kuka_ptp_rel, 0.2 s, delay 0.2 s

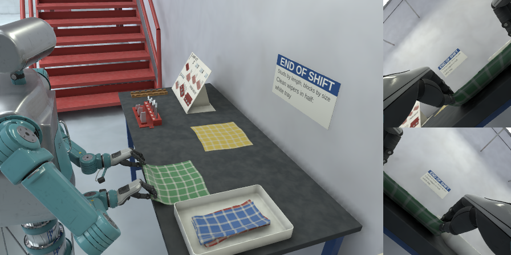R joints 46 32 -109 110 -57 -97 110, 423 -110 50, 80 0 -60, 60 0 80, 0, tips 15 39 125, 22 49 125, 4 49 126. L joints 2 25 -56 109 -82 -58 95, 423 102 51, 80 0 -60, -60 0 -80, 0, tips 15 -39 125, 20 -52 126, 5 -47 125. Torso joints 337. Base. Camera 265 -975 834, 29 82 -49, 95 -32 2

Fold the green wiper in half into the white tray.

R: PTP_REL {A1 2.45, A2 1.69, A3 3.20, A4 4.99, A5 6.38, A6 1.48, A7 -3.94}
L: PTP_REL {A1 1.81, A2 -0.55, A3 2.16, A4 4.92, A5 10.41, A6 -1.26, A7 -10.14}
